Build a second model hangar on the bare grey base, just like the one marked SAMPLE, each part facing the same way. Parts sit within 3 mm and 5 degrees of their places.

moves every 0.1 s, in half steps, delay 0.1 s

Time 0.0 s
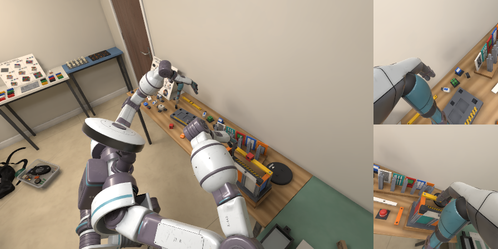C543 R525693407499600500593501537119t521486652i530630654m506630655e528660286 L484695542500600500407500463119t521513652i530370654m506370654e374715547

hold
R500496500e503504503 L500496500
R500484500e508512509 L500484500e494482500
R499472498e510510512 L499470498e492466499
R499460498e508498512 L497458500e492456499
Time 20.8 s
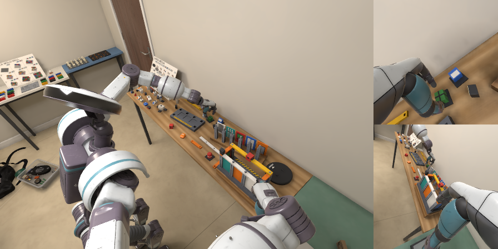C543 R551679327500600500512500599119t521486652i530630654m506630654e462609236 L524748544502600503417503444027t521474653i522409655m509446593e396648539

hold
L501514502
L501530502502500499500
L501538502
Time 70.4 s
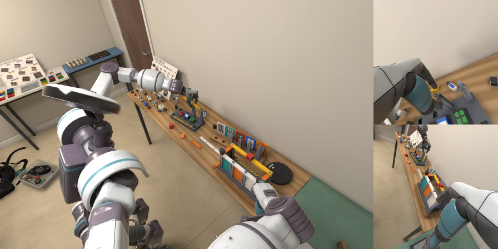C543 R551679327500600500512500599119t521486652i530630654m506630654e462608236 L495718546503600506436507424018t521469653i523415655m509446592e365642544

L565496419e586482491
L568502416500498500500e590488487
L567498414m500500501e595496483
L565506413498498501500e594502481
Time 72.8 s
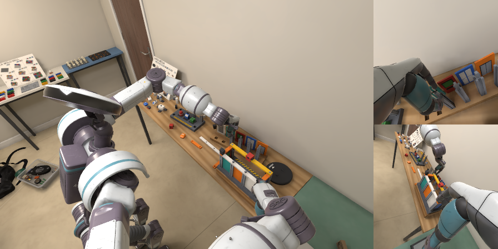C543 R551679327500600500512500599119t521486652i530630654m506630654e462609236 L554724469502600504441505420018t521469653i523415655m509446593e444646510

L501530502
L500520500
hold
hold
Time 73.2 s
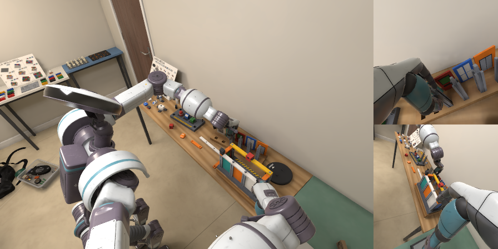C543 R551679327500600500512500599119t521486652i530630654m506630654e462609236 L554731470502600504441505420018t521469653i523415655m509446593e444650510

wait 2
Lt500496500i500505500
Lt500495500i501507500
Lt500495500i501507500
Lt500495500i501507500
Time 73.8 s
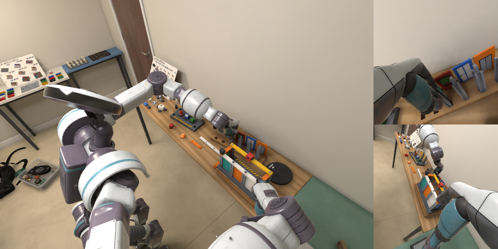C543 R551679327500600500512500599119t521486652i530630654m506630654e462609236 L554731470502600504441505420013t522466653i523419655m509446593e444650510

Lt500496500i501507500
Lt500496500i501507500
Lt500498499i500504499
Lt500493498i500507497m500500498
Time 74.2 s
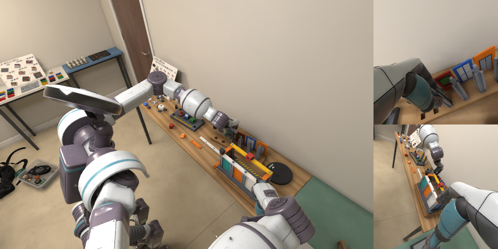C543 R551679327500600500512500599119t521486652i530630654m506630654e462609236 L554731470502600504441505420006t522462654i524425656m509446593e444650510

Lt501489497i502510496m500501496
Lt501487496i502512496
L500484500m500500496e498486501
L500460500t501488497m500500496e494470502
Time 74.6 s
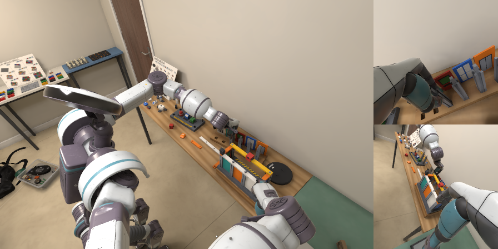C543 R551679327500600500512500599119t521486652i530630654m506630654e462609236 L554731470502600504441505420004t522461653i524427655m509447589e444649510

L498436501m500500496e493460503
L494426502m500500496e491456504
L491422510
L485420520m500500496
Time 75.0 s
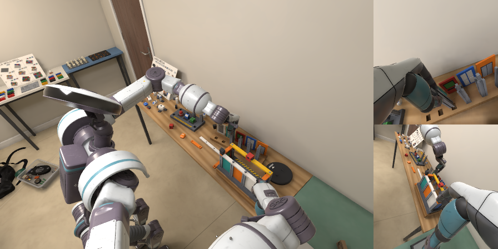C543 R551679327500600500512500599119t521486652i530630654m506630654e462609236 L553717470503600504441505420004t521461653i524427655m509446584e442640512

L475424533500502500500e463456525
L462432547m500499497
L450444561
L442458571e424478551
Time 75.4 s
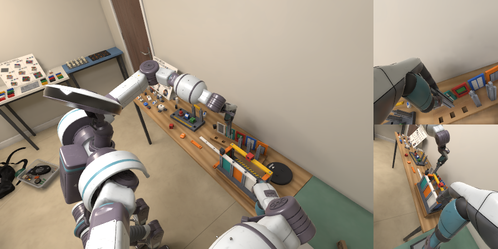C543 R551679327500600500512500599119t521486652i530630654m506630654e462609236 L549703476503600505440506420004t521461653i524427655m509446581e435633517

L437472580498502501500m500499498e416482552
L434480583e411490552
L432486584e410498548
L434486583499502503500e410500544
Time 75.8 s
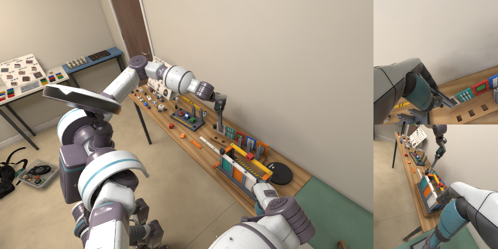C543 R551679327500600500512500599119t521486652i530630654m506630654e462609236 L535696493503600504439505421005t521461653i524427655m509445579e417630528

L435482585e408498538
L432484584e406498534
L432486584e404500531
L434482583500502500500e405502526
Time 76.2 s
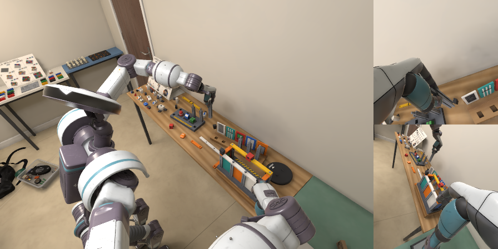C543 R551679327500600500512500599119t521486652i530630654m506630654e462609236 L519693513502600504438504422005t521461653i524427655m509444578e392630538

L435484585e409510522
L435482585e410508518
L432486584e410506513
L432484584500502500500e408506510
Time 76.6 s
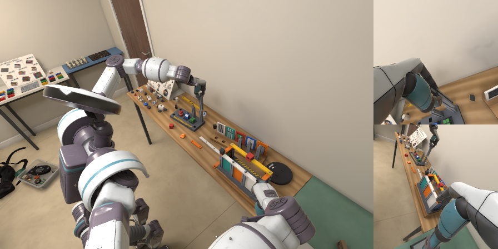C543 R551679327500600500512500599119t521486652i530630654m506630654e462609236 L504689532502600504437504422005t521461653i524427655m509444578e372631542

L434486583e415510506
L434488583e418510503
L436494583
L437516580500502500500
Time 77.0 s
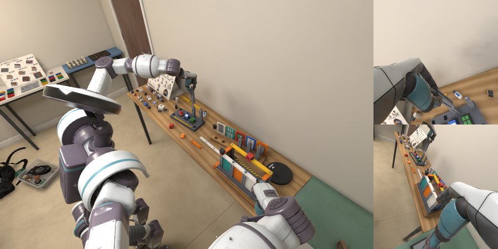C543 R551679327500600500512500599119t521486652i530630654m506630654e462609236 L492686547503600504437504423005t521461653i524427655m509444578e358633543

L447536569
L460562553e458526499
L474580535e477524501
L486586519
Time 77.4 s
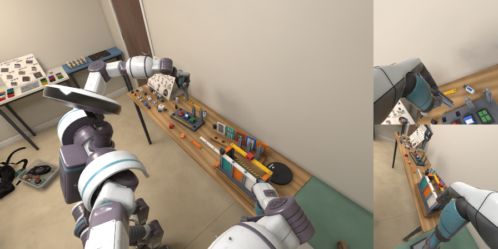C543 R551679327500600500512500599119t521486652i530630654m506630654e462609236 L480694562502600503436504423005t521461653i524427655m509444578e345639543

L494590507
L498588501
L500582500e510522502
L500572500
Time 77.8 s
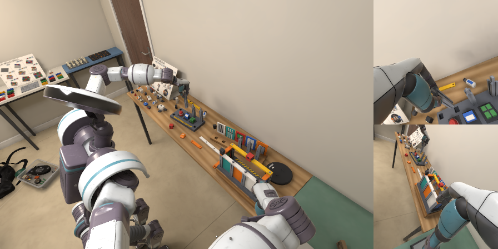C543 R551679327500600500512500599119t521486652i530630654m506630654e462609236 L478713565502600504436504423005t521461653i524427655m509444578e344646543

L502550499
L499526498
hold
hold
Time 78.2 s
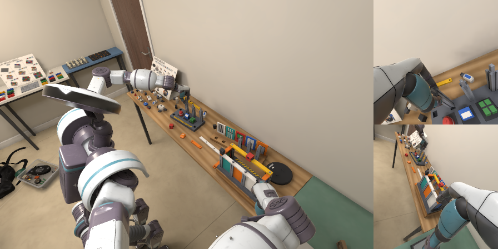C543 R551679327500600500512500599119t521486652i530630654m506630654e462608236 L479724565502600504436504423005t521461653i524427655m509444578e346649543

hold
hold
L498506501
L496510500498498501500
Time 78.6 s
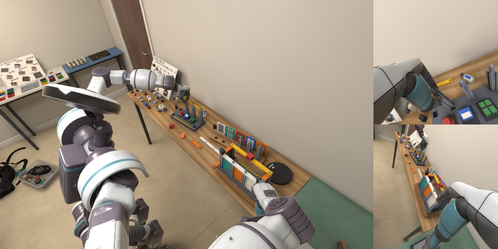C543 R551679327500600500512500599119t521486652i530630654m506630654e462608236 L478724565502600504436505423005t521461653i524427655m509444578e345649543

L497512499
L500508500
L500508500
L500510500
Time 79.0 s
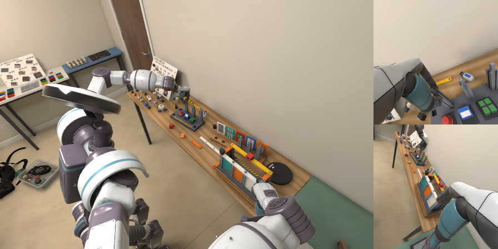C543 R551679327500600500512500599119t521486652i530630654m506630654e462608236 L478726565502600503437504423005t521461653i524427655m509444578e346650544

hold
Lt503488497
hold
hold
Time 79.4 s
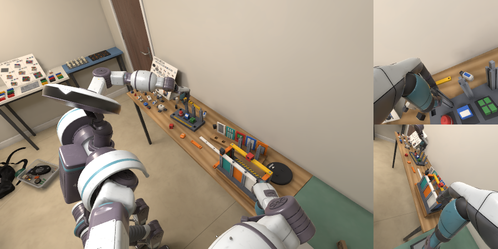C543 R551679327500600500512500599119t521486652i530630654m506630654e462608236 L478727565502600503437504423005t522461653i524427655m509444578e346650544

hold
L500508500
L500516500500502500500
L500518500500504500500
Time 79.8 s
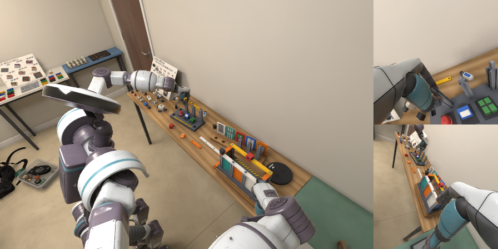C543 R551679327500600500512500599119t521486652i530630654m506630654e462608236 L478728565502600503436504423005t522461653i524427655m509444578e346651544

L501516502
L500510500
L500504500
hold
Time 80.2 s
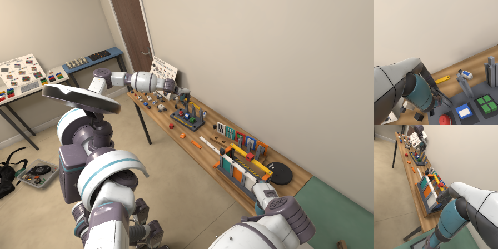C543 R551679327500600500512500599119t521486652i530630654m506630654e462608236 L478730565502600503435504424005t522461653i524427655m509444578e346651544

hold
Lt500491498i501508498
Lt500497499i500503499
Lt500501500i500499500
hold
Lt501501500
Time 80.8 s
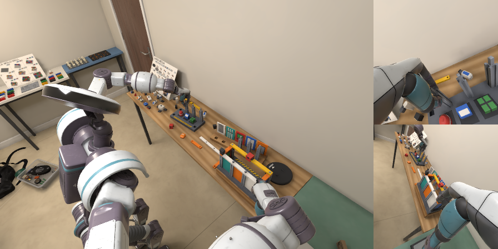C543 R551679327500600500512500599119t521486652i530630654m506630654e462608236 L478731565502600503435504424007t522462653i524425655m509444578e346652544

Li500499500
Lt500503500i499497500
Lt500507500i499491500m500501503
Lt500508500i499491500m500501505
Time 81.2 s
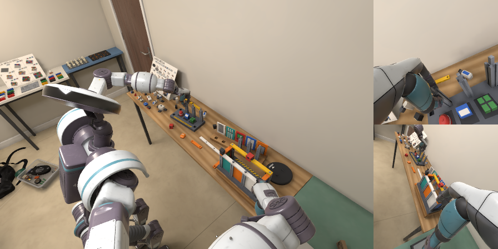C543 R551679327500600500512500599119t521486652i530630654m506630654e462608236 L478731565502600503435504424010t522464653i523423655m509445578e346652544

Lt499504500m500503507
Lt499500500m500500508
hold
L500496500m500500504
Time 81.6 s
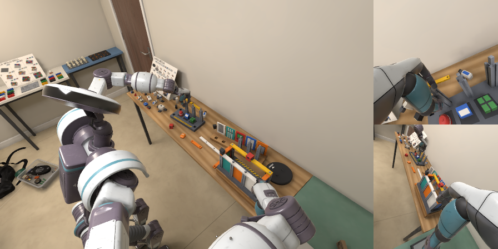C543 R551679327500600500512500599119t521486652i530630654m506630654e462608236 L478731565502600503435504424018t521469653i523415655m509446588e346652544

L502472499m500500503e500484500
L504444494m500500503e497474499
L518430477e509474500
L534432457m500499502e531472502
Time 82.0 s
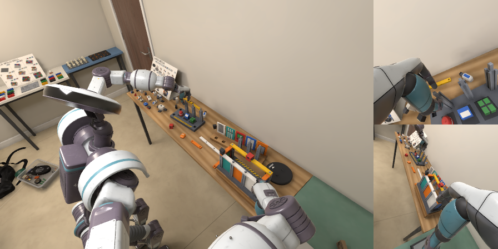C543 R551679328500600500512500599119t521486652i530630654m506630654e462609236 L479723564502600503435504424018t521469653i523415655m509446591e345649544

L554460433e556482504
L569478422501498502500e576486504
L572500414e590492502
L573500413e587492499
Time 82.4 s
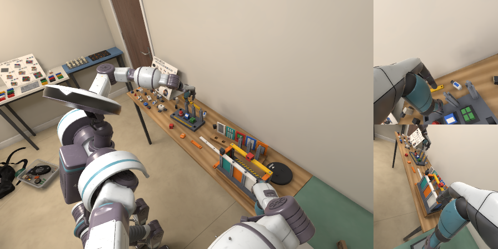C543 R551679327500600500512500599119t521486652i530630654m506630654e462609236 L491716549502600503436504423018t521469653i523415655m509445593e356645544

L572498414500498500500e592494495
L570498415e592492490
L572500414e597492486
L574498413e595490483
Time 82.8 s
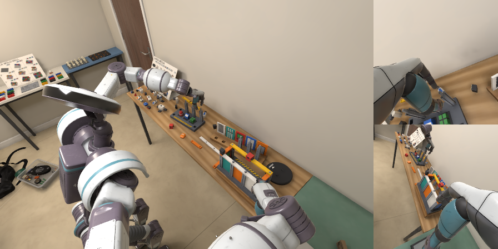C543 R551679327500600500512500599119t521486652i530630654m506630654e462608236 L506715531502600503437504423018t521469653i523415655m509445593e375643543

L571504412501498502500e600500478
L572490416e597494473
L569500413e598500468
L572496414e597494462
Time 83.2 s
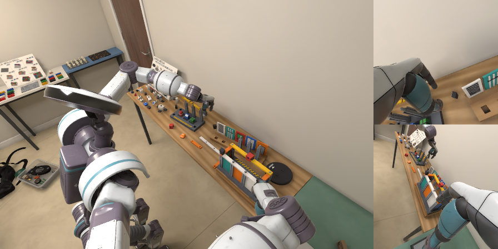C543 R551679327500600500512500599119t521486652i530630654m506630654e462609237 L523714510501600504438504422018t521469653i523415655m509445593e402642537

L571500412500498500500e597498458
L572498414e594502455
L572500414502498499500e595502448
L572498414e593498442
